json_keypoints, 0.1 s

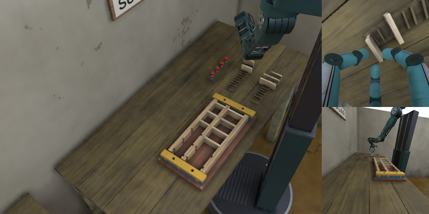R 190 -426 76, 0 0 -100, 98 20 0, 29, tips 0 -23 152, 20 11 153, -20 11 153. Base. Camera 42 968 1260, 30 -57 -77, -92 -39 -7
{"arm": {"points": [190.1, -426.2, 196.0, 166.3, -431.4, 76.0, 214.3, -421.4, 76.1], "thumb": [0.0, -22.7, 152.3], "index": [19.7, 11.4, 152.9], "middle": [-19.8, 11.4, 152.9]}, "base": [0.0, 0.0, 0.000]}

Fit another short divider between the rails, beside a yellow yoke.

{"arm": {"points": [185.9, -428.6, 188.7, 161.8, -433.8, 68.7, 210.6, -424.3, 68.8], "thumb": [0.0, -23.3, 152.5], "index": [19.4, 11.8, 153.0], "middle": [-19.7, 11.5, 152.5]}}
